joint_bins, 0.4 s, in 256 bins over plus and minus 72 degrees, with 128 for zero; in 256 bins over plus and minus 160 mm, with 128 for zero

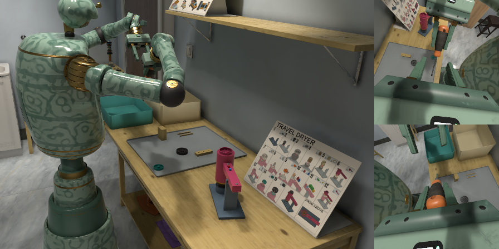R joints 81 41 -57 123 127 -84 14, 364 -32 431, -1 71 -71, 100 1 0, 32. L joints 100 49 -71 121 138 -75 6, 367 55 477, 1 -71 -70, -100 -1 0, 50. Torso joints 413. Base. Camera -168 -1437 792, 43 82 -38, 89 -45 3

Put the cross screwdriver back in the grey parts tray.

128 128 128 128 128 128 128 53 123 124 126 131 117 136 129 117 128 128 128 128
